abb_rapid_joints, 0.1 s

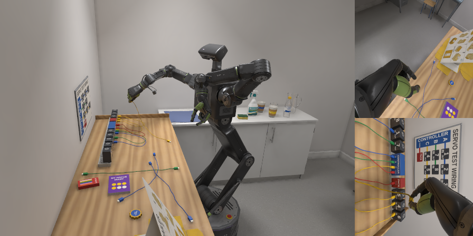R joints 123 77 -123 120 50 -64 17, 486 -413 230, 20 -58 -79, 92 39 -4, 1, tips 14 36 124, 17 58 127, 7 45 63, -10 43 56, -22 42 51. L joints -6 130 21 133 98 -87 -159, 371 368 330, 69 10 -71, 56 -70 44, 8, tips 14 -31 125, 16 -63 126, 7 -43 74, -10 -40 66, -22 -40 59. Torso joints 441. Base. Camera 963 1380 781, -41 -84 -35, -90 43 3
T_ROB_R: MoveAbsJ [122.9,77.3,-122.8,120.0,49.8,-64.0,16.7], vmax, fine, tool0;
T_ROB_R: g_MoveTo 0.6;
T_ROB_R: Set_thumb [14.0,35.9,124.0];
T_ROB_R: Set_index [17.5,58.3,126.6];
T_ROB_R: Set_middle [6.8,44.8,62.6];
T_ROB_R: Set_ring [-10.1,43.4,55.7];
T_ROB_R: Set_little [-21.7,41.7,50.8];
T_ROB_L: MoveAbsJ [-5.8,129.8,20.9,132.9,97.5,-87.3,-159.5], vmax, fine, tool0;
T_ROB_L: g_MoveTo 7.5;
T_ROB_L: Set_thumb [14.4,-30.7,124.7];
T_ROB_L: Set_index [15.7,-63.0,125.5];
T_ROB_L: Set_middle [6.6,-43.4,74.3];
T_ROB_L: Set_ring [-9.9,-40.4,66.2];
T_ROB_L: Set_little [-21.5,-39.6,59.3];
Set_torso [440.6];
Set_base [0.0,0.0,0.0];

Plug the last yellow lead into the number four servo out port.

T_ROB_R: MoveAbsJ [123.7,77.4,-123.7,120.1,49.8,-63.6,16.8], vmax, fine, tool0;
T_ROB_R: g_MoveTo 0.2;
T_ROB_R: Set_thumb [19.1,58.4,115.0];
T_ROB_R: Set_index [20.2,34.8,116.0];
T_ROB_R: Set_middle [6.8,44.3,63.2];
T_ROB_R: Set_ring [-10.2,43.2,55.6];
T_ROB_R: Set_little [-21.1,41.1,51.1];
T_ROB_L: g_MoveTo 8.0;
T_ROB_L: Set_thumb [14.6,-30.7,124.7];
T_ROB_L: Set_index [16.0,-63.1,125.3];
T_ROB_L: Set_middle [6.6,-43.5,73.5];
T_ROB_L: Set_ring [-9.9,-40.5,65.9];
T_ROB_L: Set_little [-21.3,-39.6,59.4];
Set_base [0.0,0.1,0.0];
